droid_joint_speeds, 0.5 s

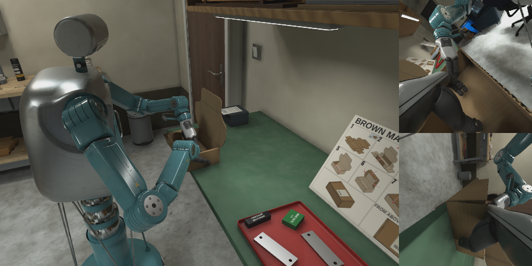R joints 29 42 -46 121 40 -45 -52, 464 -100 875, 70 5 -71, -6 100 1, 11, tips 10 37 124, 21 65 124, 4 61 124. L joints 47 26 -52 103 62 -71 -31, 442 33 867, 10 0 -100, -9 100 -1, 70, tips 15 -4 124, 21 -89 125, 4 -89 125. Torso joints 307. Base. Camera 143 -991 1496, 28 84 -46, 94 -34 -5

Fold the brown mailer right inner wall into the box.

[0.05, 0.03, 0.04, 0.11, 0.03, -0.11, 0.06, 0.41, -0.001, -0.079, 0.007, 0.000, 0.036, 0.003, 0.000, 0.048, 0.002, 0.00, 0.00, 0.00, 0.01, -0.01, 0.00, 0.01, 0.42, 0.000, 0.000, 0.000, 0.000, 0.000, 0.000, 0.000, 0.000, 0.000, 0.001, 0.000, 0.000, 0.000]
